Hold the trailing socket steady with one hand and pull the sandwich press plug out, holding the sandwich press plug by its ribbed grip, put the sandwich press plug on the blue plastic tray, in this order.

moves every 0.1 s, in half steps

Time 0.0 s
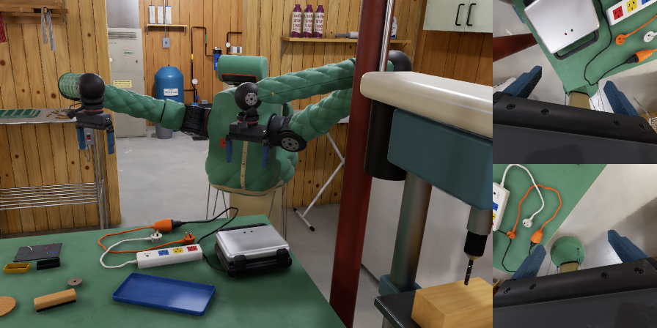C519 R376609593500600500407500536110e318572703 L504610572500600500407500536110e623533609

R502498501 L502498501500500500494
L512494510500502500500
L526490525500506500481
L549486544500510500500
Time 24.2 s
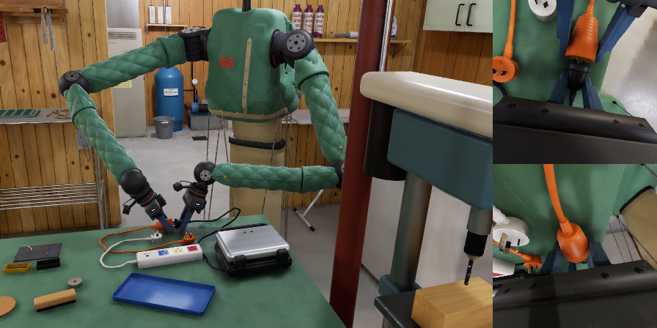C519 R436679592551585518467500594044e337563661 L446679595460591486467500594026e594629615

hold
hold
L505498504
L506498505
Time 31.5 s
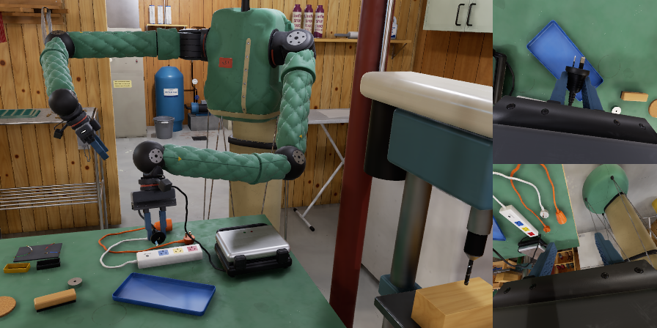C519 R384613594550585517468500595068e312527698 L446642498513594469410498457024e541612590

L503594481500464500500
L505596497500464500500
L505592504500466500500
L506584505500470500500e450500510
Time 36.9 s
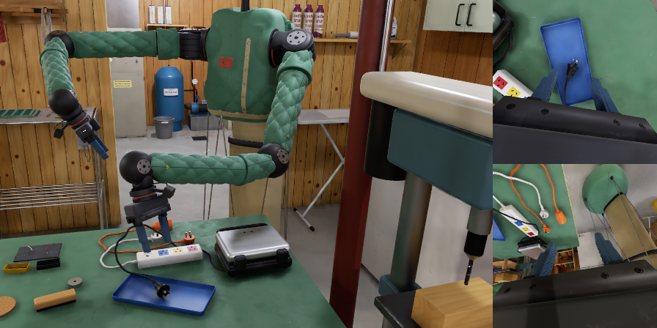C519 R384612594550585517467500595068e312527698 L447644497526594480438500421059e527611592

hold
hold
hold
hold
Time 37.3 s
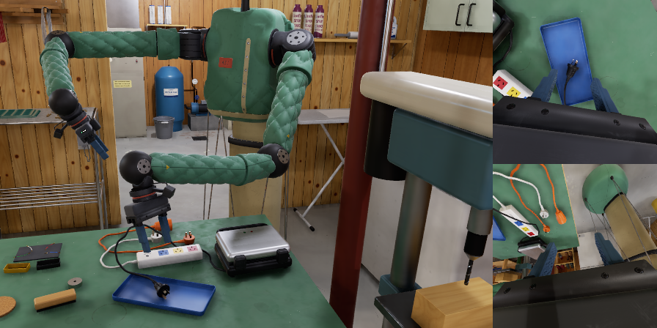C519 R384612594550585517467500595068e312527698 L447644497526594480438500421059e527611592

done
